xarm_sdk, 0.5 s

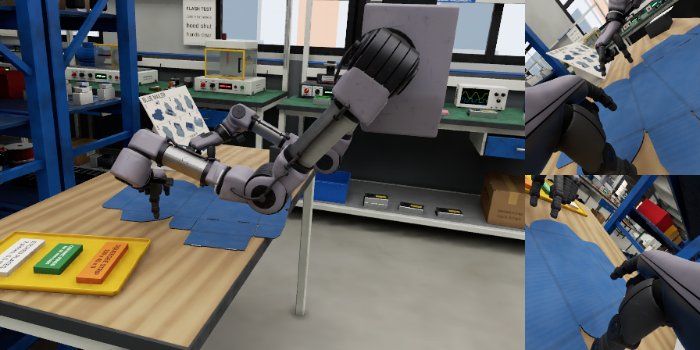R 591 -231 63, 24 15 -96, 74 61 28, 71, tips 15 -12 123, 26 105 124, 5 44 74, -11 40 67, -27 38 59. L 583 38 50, 4 -35 -94, -21 91 -35, 53, tips 15 0 124, 25 -93 127, 5 -44 75, -11 -40 66, -27 -38 60. Base. Camera 53 1065 498, 22 -93 -30, -97 -24 4
right.set_servo_cartesian([590.9, -230.7, 63.0, 163.6, 2.0, 128.8])
right.set_gripper_position(632)
right.move_thumb(15.2, -12.3, 123.0)
right.move_index(25.8, 104.6, 124.3)
right.move_middle(5.0, 43.6, 74.2)
right.move_ring(-11.3, 39.9, 66.6)
right.move_little(-27.1, 38.0, 59.4)
left.set_servo_cartesian([582.6, 38.4, 50.3, -159.4, -2.0, -167.6])
left.set_gripper_position(467)
left.move_thumb(15.3, -0.4, 124.4)
left.move_index(24.6, -92.5, 126.9)
left.move_middle(5.0, -43.8, 74.6)
left.move_ring(-11.3, -39.9, 66.4)
left.move_little(-27.0, -37.6, 59.7)
base.move(0.0, 0.0, 0.0)

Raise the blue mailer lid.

right.set_servo_cartesian([618.1, -134.2, 41.9, 179.7, 0.1, 145.6])
right.move_thumb(15.3, -11.8, 123.0)
right.move_index(26.0, 104.9, 124.2)
right.move_middle(5.0, 43.7, 74.8)
right.move_ring(-11.6, 39.6, 67.2)
right.move_little(-27.0, 38.0, 59.4)
left.set_servo_cartesian([663.8, 67.7, 20.1, -174.1, 0.2, -149.2])
left.set_gripper_position(279)
left.move_thumb(15.5, -15.7, 108.5)
left.move_index(23.2, -77.2, 109.6)
left.move_middle(5.0, -43.8, 75.3)
left.move_ring(-11.2, -40.1, 66.0)
left.move_little(-27.0, -37.7, 59.7)
base.move(0.0, -0.2, 0.0)
